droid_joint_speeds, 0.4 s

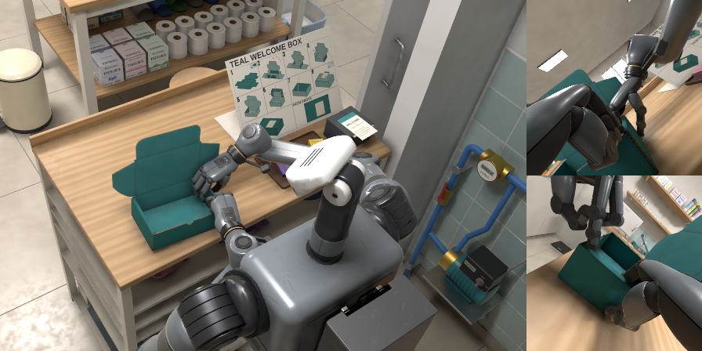R joints 46 42 -61 54 -47 61 78, 594 -103 29, 3 32 -95, 0 95 32, 6, tips 17 39 122, 25 61 124, 6 61 124, -14 61 121. L joints 17 20 -67 99 -59 -58 85, 505 -83 85, 68 -11 -72, -69 21 -69, 0, tips 25 -43 81, 23 -47 124, 6 -44 75, -13 -40 67. Torso joints 745. Base. Camera -357 536 1357, 51 -45 -73, -57 -81 10

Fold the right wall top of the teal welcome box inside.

[0.01, -0.02, 0.00, -0.04, 0.01, 0.02, -0.01, 1.00, 0.000, 0.000, 0.000, 0.000, 0.000, 0.000, 0.000, 0.000, 0.000, 0.000, 0.000, 0.000, 0.00, -0.02, -0.01, -0.12, -0.07, 0.04, 0.11, 1.00, 0.000, 0.000, 0.000, 0.000, 0.000, 0.000, 0.000, 0.000, 0.000, 0.000, 0.000, 0.000, -0.001, 0.000, 0.000, 0.000]
